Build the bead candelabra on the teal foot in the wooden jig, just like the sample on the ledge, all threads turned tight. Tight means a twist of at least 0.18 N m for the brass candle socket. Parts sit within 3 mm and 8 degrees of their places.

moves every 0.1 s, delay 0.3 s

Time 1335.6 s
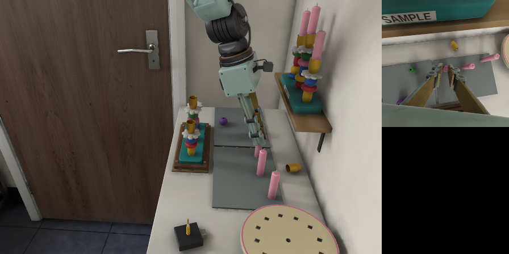C533 R549628436532594488466500406019e453464401

R500500500500500500504
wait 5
R500491500
R500484500
R500490500
R500504500
R500512500
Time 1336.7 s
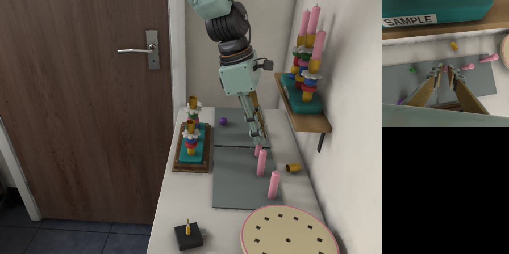C533 R549625436533594488467500406018e452462401

R500510500
hold
R500503500
hold
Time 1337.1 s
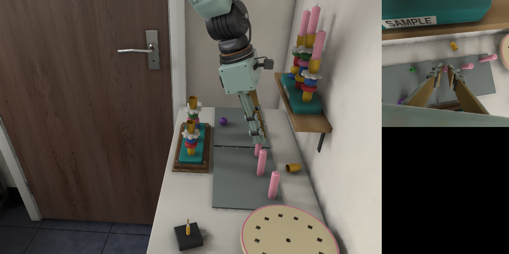C533 R549627436532594488466500406018e452464401

hold
R500500500500500500511
hold
hold
